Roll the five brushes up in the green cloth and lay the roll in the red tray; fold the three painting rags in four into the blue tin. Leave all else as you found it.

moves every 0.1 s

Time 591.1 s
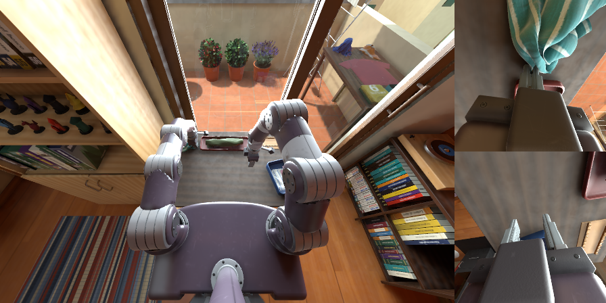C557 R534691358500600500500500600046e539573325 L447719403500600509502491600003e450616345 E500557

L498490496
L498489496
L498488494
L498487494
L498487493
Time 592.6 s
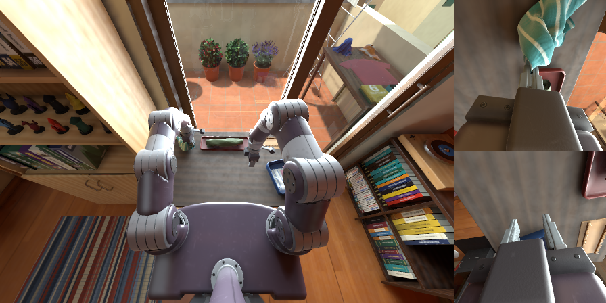C557 R535691358500600500499500600046e540573325 L443704397500600509521491597003e448598343 E500557

R503498499 L496481495500517502500
R503498499 L496481496500517502500
R503498499 L497481496499517502500
R502498499 L497481495499517502500
R503498499 L497481496500517501500
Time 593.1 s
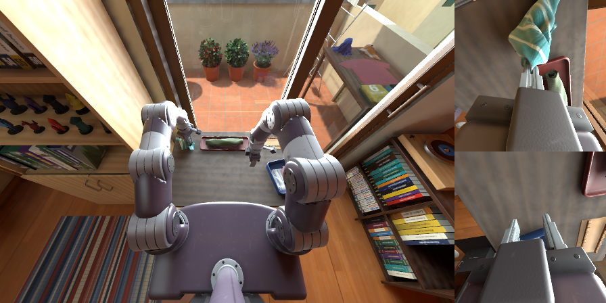C557 R536690358500600500500500600046e541572325 L442694396500600509550493586003e447589341 E500557

R503498499 L497481495500517501500
R503498499 L497481495500517502500
R502498499 L497481495500517502500
R502498499 L498481494500517502500
R503498499 L499481492500517502500
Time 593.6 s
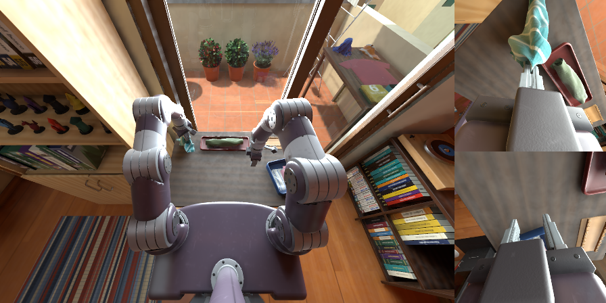C557 R537690359500600500500500600046e541572324 L440685393500600509575494566003e446581338 E500557

R503498499 L500481491500517502500
R503498499 L500480491500517502500
R502498499 L500480490499517502500
R502498499 L500481490499517502500
R503498499 L500481491500517501500
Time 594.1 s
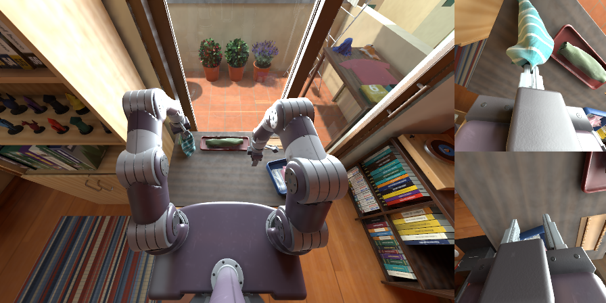C557 R538689359500600500499500600046e542571324 L440675389499600509592497540003e447571333 E500557

R503498499500500501500 L501481491500516501500
R502497499500500502500 L501481491500516502500
R502497499500500503500 L500480490500517502500
R502496499500500504500 L500480490500517502500
R501496498500500505500 L500480490500517502500
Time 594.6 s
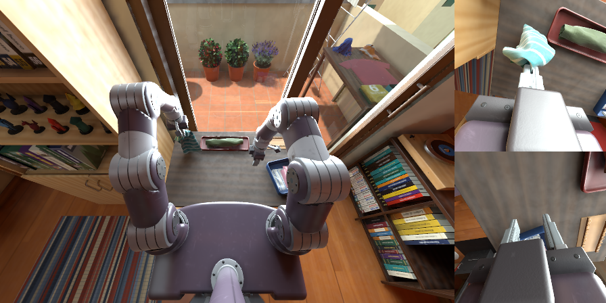C557 R539688359495600500500500600046e544570324 L440665385500600510599499511003e447563327 E500557

R501496498500500505500 L501481491500517502500
R501496499500500504500 L502481491500517502500
R501496499500500504500 L505481490501517502500
R502496498500500504500 L507480489501517502500
R502496498501500505500 L508480488501517502500
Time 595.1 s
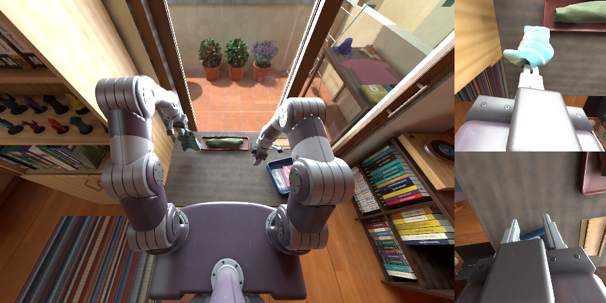C557 R540686358487599500499500600046e548569323 L442655380499599511598503479003e448555320 E500557

R501496499501500505500 L509480488501517502500
R501496499500500504500 L510481488501516503500
R501497498500500504500 L509481489501516503500
R502497498500500505500 L509481489501517502500
R502496499500500505500 L509480488501517502500
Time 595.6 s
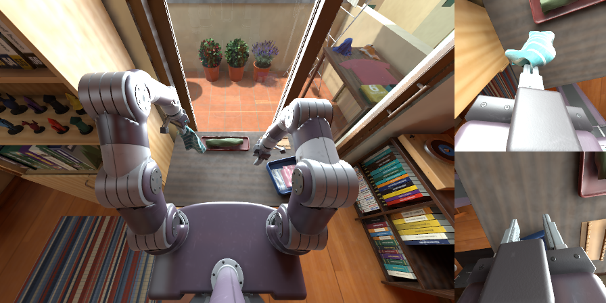C557 R540685358479598500499500600046e551569322 L447646374499599514587508451003e451547312 E500557

R501495499500500504500 L509480488501517502500
R501496498500500504500 L509480488501517502500
R501496498500500504500 L509481489501517503500
R501496499500500505500 L510481489501516503500
R501496499500500505500 L511482489501516502500
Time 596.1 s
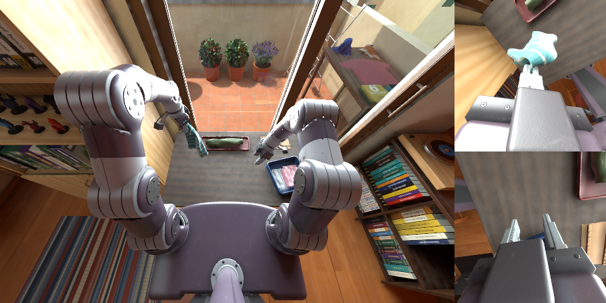C557 R541683358471596500499500600046e554569321 L452636369499599517568513428003e454541302 E500557

R501496498500500504500 L511484489500515502500
R501496498500500504500 L514488490500513502500
R501496499500500504500 L516492491500512502500
R502496499500500505500 L518495493500511501500
R502496498500500505500 L519496494500509501500
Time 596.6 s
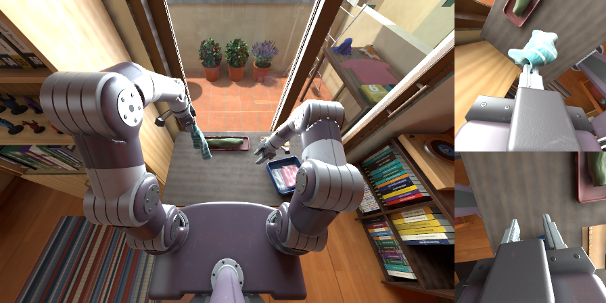C557 R542681358464593500499500600046e557569320 L460631365500599517549515414003e456538296 E500557

R501496498500500504500 L520496493500509501500
R501496499500500504500 L520496493500509501500
R501495499500500504500 L520497493500509501500
R501495498500500505500 L520497493500509501500
R501496499501500505500 L520497493500509501500
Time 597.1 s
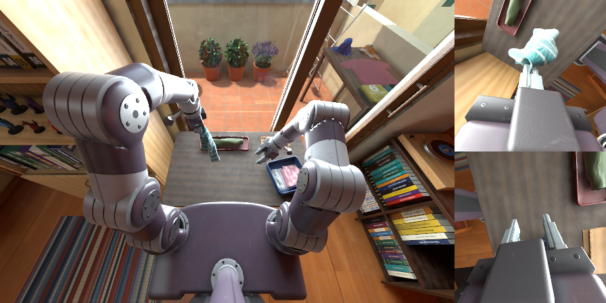C557 R542679357456590499499500600046e560570320 L470630362500599517534516407003e459538294 E500557

R501496499501500504500 L520497493500509501500
R501496498500500504500 L520496493500510502500
R501496498500500504500 L519496493500510502500
R501496498500500505500 L519497493500509501500
R500495498500501505500 L519497493500509501500
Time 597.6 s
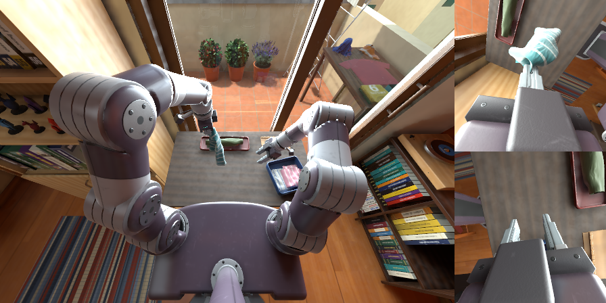C557 R543678357449586500499500600046e563570320 L481628359499598517518517403003e462537292 E500557

R501496499500500504500 L520497493500509501500
R501496499500500504500 L519496493500509501500
R501496498500500504500 L518497494500508501500
R500496498500500504500 L515497494500507501500
R500497499500500503500 L510498496500505500500
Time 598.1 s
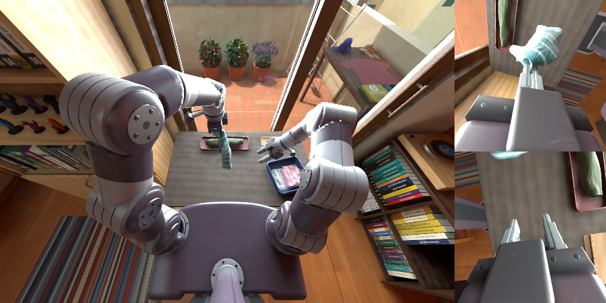C557 R544676357443582500499500600046e565571319 L490627356499598517503517402003e465537291 E500557

L505498497500503500500
L502499498500502500500
hold
hold
hold
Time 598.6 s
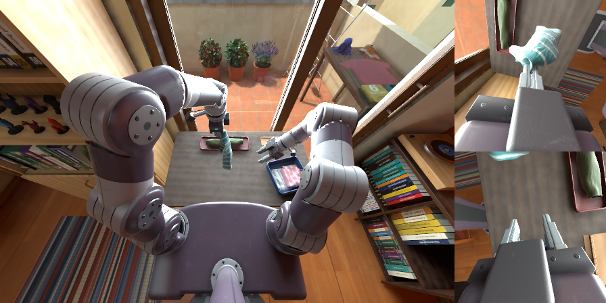C557 R544676357443582500499500600046e566572319 L491627356500598517501517402003e466537291 E500557

hold
hold
R498499498 L498499499
hold
R499499499
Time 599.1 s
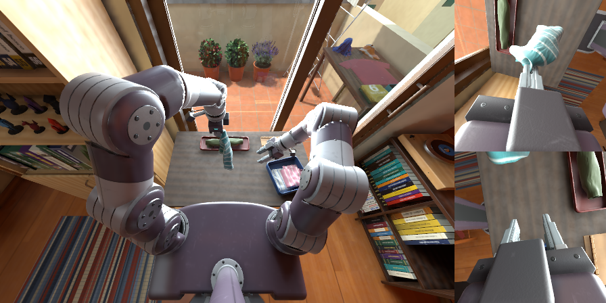C557 R543676357443582500499500600046e565571319 L491627356500598517501517402003e466537291 E500557

hold
hold
hold
hold
hold
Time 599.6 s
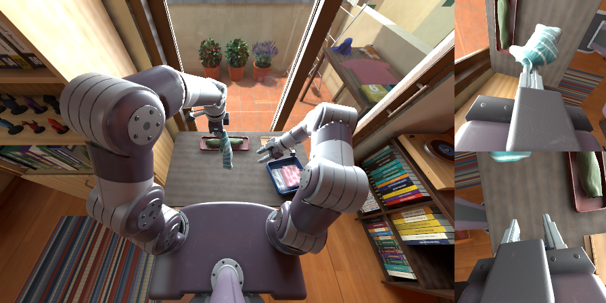C557 R543676357443582500499500600046e565571319 L491627356500598517501517402003e466537291 E500557

hold
hold
hold
hold
hold
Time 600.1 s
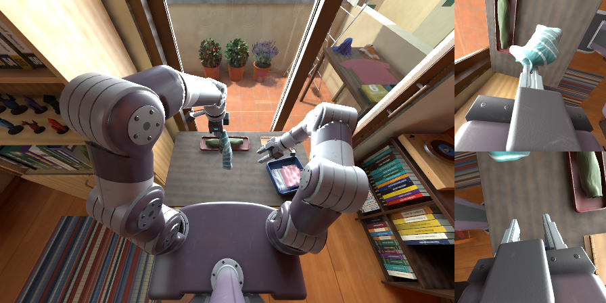C557 R543676357443582500499500600046e565571319 L491627356500598517501517402003e466537291 E500557

hold
hold
R501500500500500498500 L502505505500501500500
R502501501500500496500 L504511511500503500500
R503502502500500495500 L505514515499503500500
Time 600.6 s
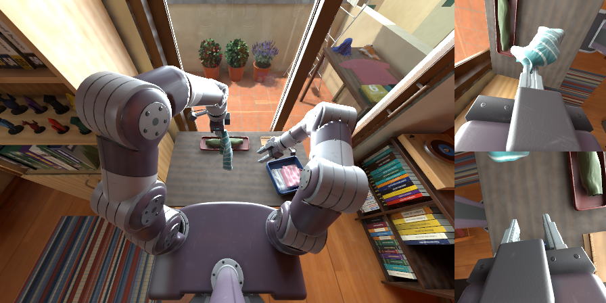C557 R544676357446584500499500600046e565571320 L492630360500599517498517401003e467538294 E500557

R503502503500500495500 L505513515500503500500
R504501502500500495500 L505513514500503501500
R503501502500500495500 L505512514500504501500
R503501501500500495500 L506512514500504500500
R503502502500500494500 L505513514500503500500
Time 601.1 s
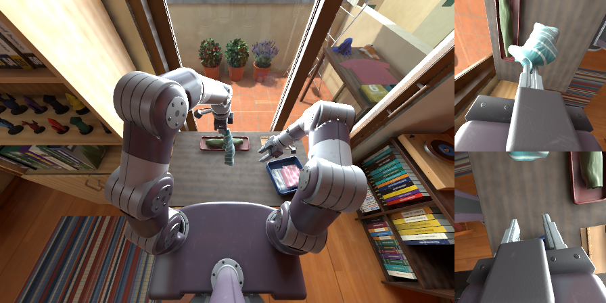C557 R546677359453588500499500600046e563570320 L495637368500599515492515401003e471544303 E500557

R503501502500500494500 L505513515500503500500
R503501502501500495500 L505513515500503500500
R503501502501500495500 L505513514499503500500
R504502502500500495500 L504513513499503500500
R504501502500500495500 L503513511500503500500
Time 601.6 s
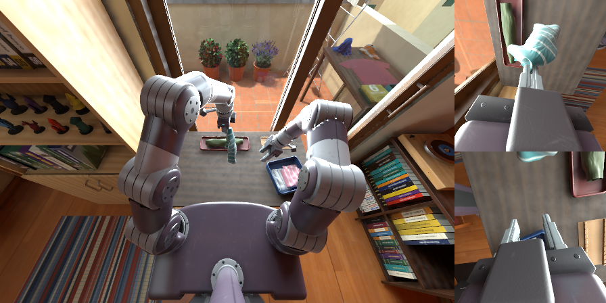C557 R548679360462592500499500600046e561570320 L498645376500599513487513402003e474551312 E500557

R503501502500500495500 L502513510500502500500
R503501501500500495500 L502513509499502500500
R503502501500500495500 L502513508499502500500
R503501502500500495500 L502513508499502500500
R503501502500500495500 L502513508499502500500
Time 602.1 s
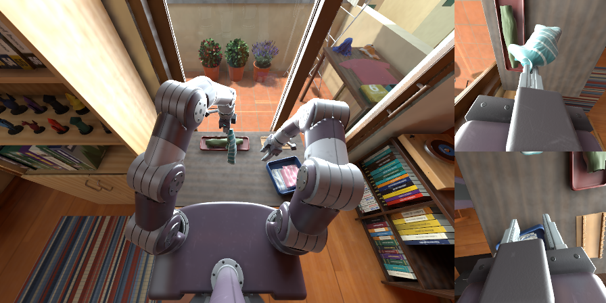C557 R550680362470595500499500600046e560569321 L500652381500599511483511402003e477557319 E500557

R503501502500500495500 L501514508499502500500
R503501502500500495500 L501514507499502500500
R503501502500500495500 L501513507499502500500
R503501502500500495500 L501512506
R503501502500500495500 L501512501499501500500
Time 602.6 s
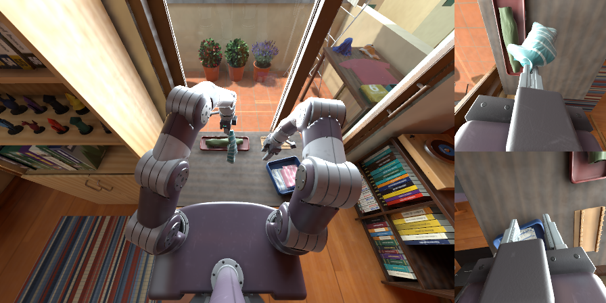C557 R552681363479598500500500600046e558569322 L500660385500600509481509402003e478564324 E500557

R503501502501500495500 L500511497
R501501501501500496500 L500511495
R499501501500500496500 L499511493
R497502501500500497500 L499511491499500500500
R497502502500500497500 L499510491
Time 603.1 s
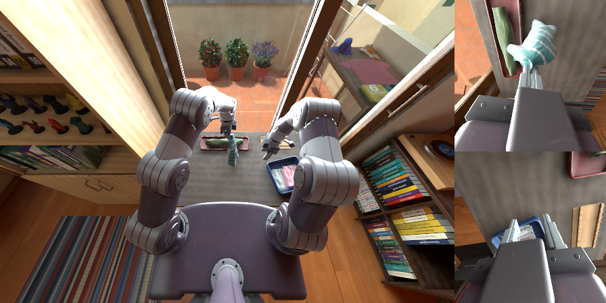C557 R553682365485599500500500600046e556570323 L501666382500600508480507402003e479567326 E500557

R497502501 L499511489498500500500
R497501501500500498500 L499511487
R497501501500500497500 L500511484498501500500
R497501501500500497500 L500510483498501500500
R497501501500500497500 L499511483498500500500
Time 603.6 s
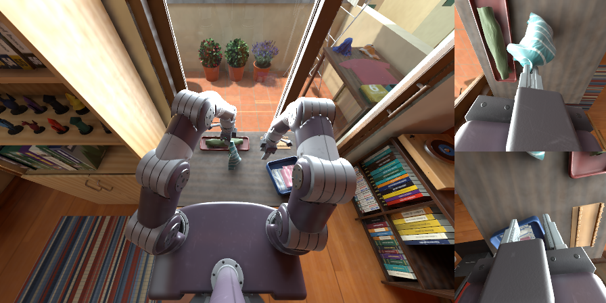C557 R551683366490599500500500600046e554571324 L501672375500600504480504402003e480568325 E500557

R497502502 L499511484498500500500
R497502502501500498500 L499511484498500500500
R497502501500500497500 L499511483498500500500
R497501501500500497500 L500511482498500500500
R497501501500500498500 L500511482498500500500
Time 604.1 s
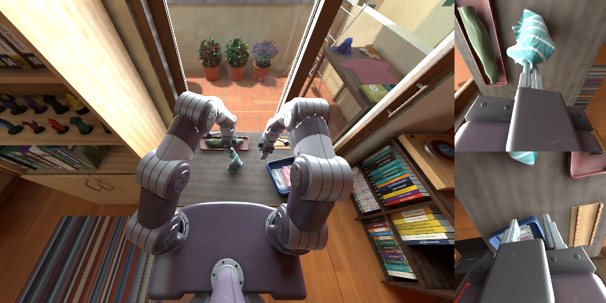C557 R550685367494600500500500600046e552572325 L501679367499600501480501402003e482568324 E500557

R497501501500500498500 L499513481498500500500
R497501501500500497500 L499513480498500499500
R497501501 L499514478498500500500
R497502501501500498500 L499514478498500500500
R497502502501500497500 L500515478498500500500
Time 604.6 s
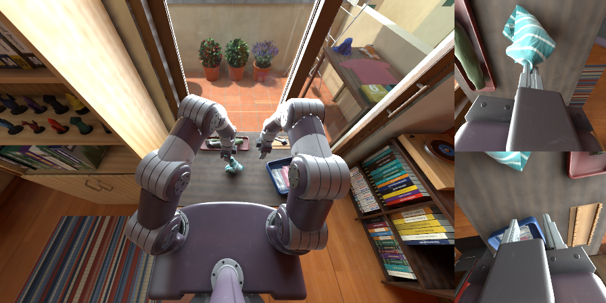C557 R549686368498600500500500600046e550573326 L501686356500600497480497402003e484570324 E500557

L499515478498500500500
R498500501500500499500 L499514477498500500500
L499514477498500500500
L500514478498500499500
L499514478498500499500
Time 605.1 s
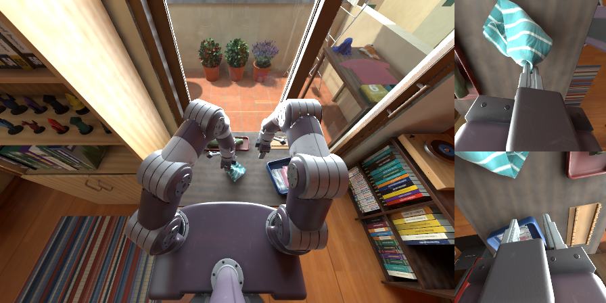C557 R548687369500600500500500600046e548574327 L501694345500600494480494402003e486573323 E500557

L499512479498500500500
L500511479498500500500
L500510480498500500500
L499510480498500500500
L499510480498501500500
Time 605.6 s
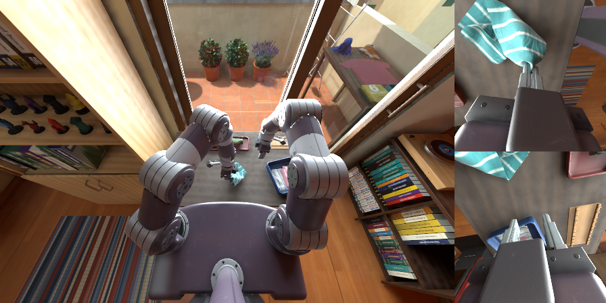C557 R548687369500600500500500600046e548574327 L501701335500600491480491402003e489576322 E500557

L499510480498501500500
L500509480498500500500
L500509480498500500500
L500509481498500499500
L499509481498500499500
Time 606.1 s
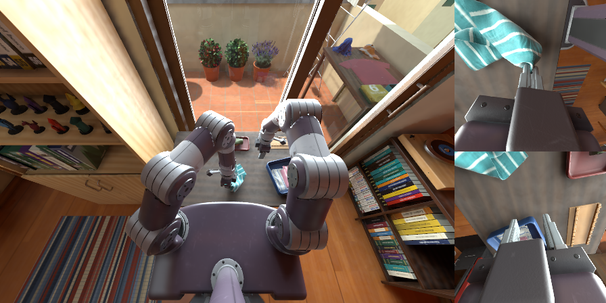C557 R548687369500600500500500600046e548574327 L501706325500599487480487403003e492580320 E500557

L499509482498500500500
L499508482498500500500
L499508483498500500500
L500507483498500500500
L500506484
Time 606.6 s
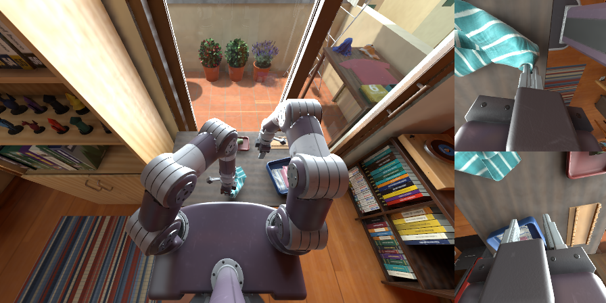C557 R548687369500600500500500600046e548574327 L501711316499599484480484403003e495584317 E500557

L499505487499500499500
L499504491
L500501495499500500500
L500500497
hold
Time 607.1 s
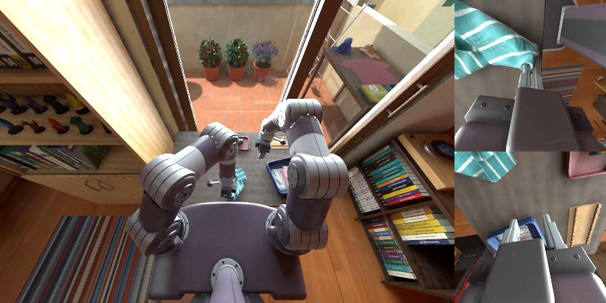C557 R548687369500600500500500600046e549574327 L501712313500598482480483404003e495586315 E500557

hold
hold
hold
L499499499500500500540
L499499499500500500540
L499500499500500500529
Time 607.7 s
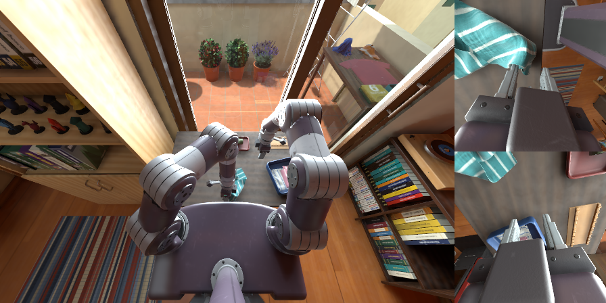C557 R548687369500600500500500600046e548574327 L501712313500598482480483404046e495586315 E500557

hold
hold
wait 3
R502499499 L498493501501498500500
R505498499 L497488504502497500500
R507498498 L497486505503496500500
